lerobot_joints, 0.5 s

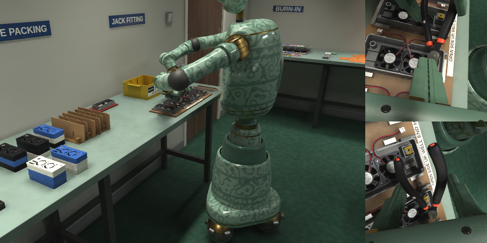R joints 86 17 -96 89 -101 103 146, 370 -23 84, -53 10 -84, -79 29 54, 56. L joints 73 47 -91 108 -82 52 -79, 390 59 67, -19 -74 -65, -97 26 -1, 0. Torso joints 302. Base. Camera -22 1648 607, 22 -90 -38, -97 -24 0
{"right_j1.pos": 86.3, "right_j2.pos": 17.2, "right_j3.pos": -95.9, "right_j4.pos": 89.1, "right_j5.pos": -101.0, "right_j6.pos": 102.8, "right_j7.pos": 145.7, "right_grip.pos": 51, "left_j1.pos": 72.9, "left_j2.pos": 47.1, "left_j3.pos": -91.2, "left_j4.pos": 108.2, "left_j5.pos": -82.2, "left_j6.pos": 52.2, "left_j7.pos": -78.9, "left_grip.pos": 0, "t1.pos": 302.1, "forward.pos": 0.0, "left.pos": 0.0, "turn_left.pos": 0.0}

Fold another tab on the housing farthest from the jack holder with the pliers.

{"right_j1.pos": 86.6, "right_j2.pos": 6.3, "right_j3.pos": -95.8, "right_j4.pos": 76.1, "right_j5.pos": -100.4, "right_j6.pos": 103.7, "right_j7.pos": 143.8, "right_grip.pos": 43, "left_j1.pos": 73.1, "left_j2.pos": 52.3, "left_j3.pos": -88.9, "left_j4.pos": 102.4, "left_j5.pos": -76.2, "left_j6.pos": 61.3, "left_j7.pos": -93.5, "left_grip.pos": 5, "t1.pos": 302.2, "forward.pos": -0.2, "left.pos": -0.1, "turn_left.pos": 0.0}
